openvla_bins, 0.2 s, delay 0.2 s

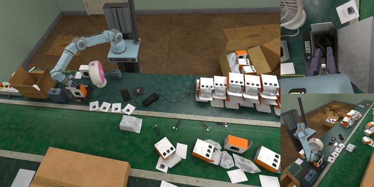R -592 -62 1556, 60 51 61, -1 78 -63, 16. Base. Camera 1312, -10 -58 -81

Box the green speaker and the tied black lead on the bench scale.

128 128 128 128 128 128 0 128 128 128
